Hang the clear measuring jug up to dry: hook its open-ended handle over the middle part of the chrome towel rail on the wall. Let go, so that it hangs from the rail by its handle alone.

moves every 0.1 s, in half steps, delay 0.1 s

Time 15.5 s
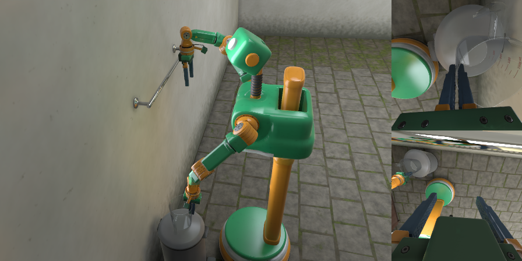C537 R479683589499600500523500597080e528640592 L474817496491599506403489523004e493715468

R502446499e494456494 L502442501e496448493
R502452501e495458496 L501450498e499454498
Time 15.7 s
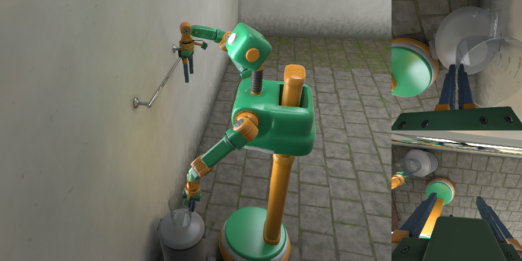C537 R479678589499600500523500597080e528635591 L474812497490599506403489523004e492710467

R502460501e496460499 L501458498e501458502
R502468501e501460504 L502468501e503464509
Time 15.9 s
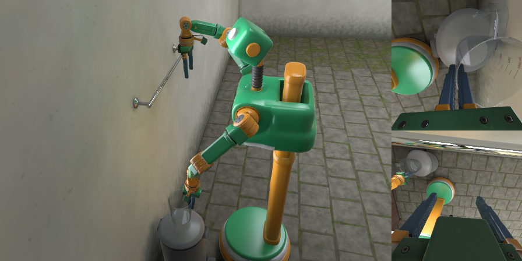C537 R479672589499600500523500597080e527631591 L474806496490599506403489523004e492705467

R502482499e501474504 L502482501e507480512
hold
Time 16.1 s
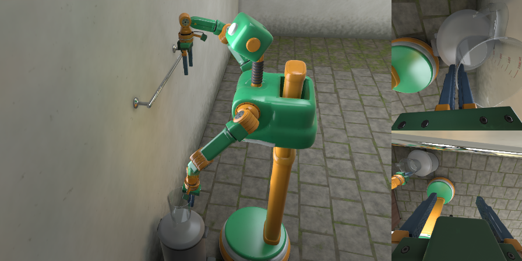C537 R479669589499600500523500597080e528627591 L474803496490599506403489523004e492701467

hold
hold
